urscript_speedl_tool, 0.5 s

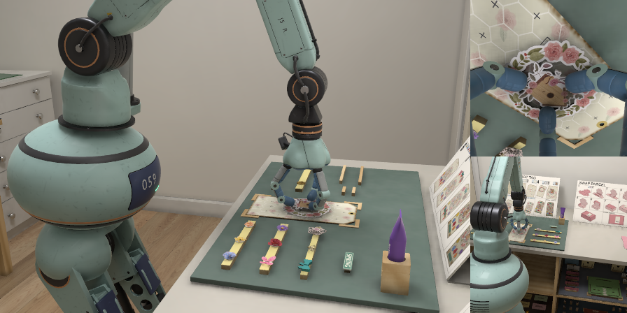R 139 423 997, 1 100 0, 100 -1 -6, 39, tips 0 -31 132, 23 12 132, -23 12 132. Base. Camera 446, -1 30 95, 100 2 0

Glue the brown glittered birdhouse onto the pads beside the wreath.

speedl(in_tool([0.000, 0.001, 0.008, 0.00, 0.00, 0.00]), a=5)
rq_move(191)
set_thumb([0.000, -0.005, 0.002])
set_index([0.003, 0.003, 0.002])
set_middle([-0.003, 0.004, 0.002])
set_base([0.000, 0.000, 0.000])
